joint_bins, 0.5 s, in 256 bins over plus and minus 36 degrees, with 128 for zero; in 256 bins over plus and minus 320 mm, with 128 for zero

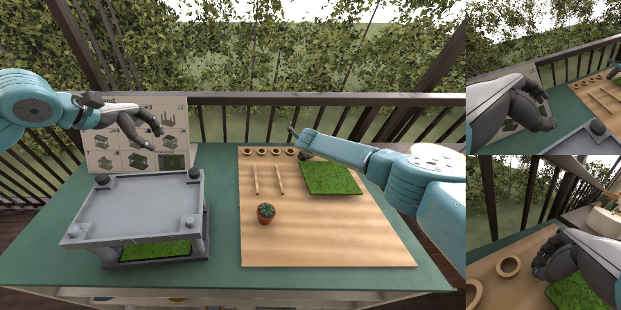R joints 78 24 -95 50 40 -62 124, 689 -307 27, 35 13 -93, 34 -94 -1, 23, tips 15 29 124, 24 67 125, 6 66 125. L joints 67 62 -47 118 72 -67 61, 501 204 272, 1 -50 -87, -100 -1 0, 44, tips 15 -17 124, 24 -76 125, 6 -76 125. Torso joints 337. Base. Head 0 44. Camera 140 0 557, 72 0 -69, 0 -100 0

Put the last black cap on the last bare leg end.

161 179 122 232 135 102 120 21 128 128 128 128 128 128 128 128 128 126 118 119 123 100 123 149 117 128 128 128 128 128 128 128 128 128 128 128 128 128 128 128
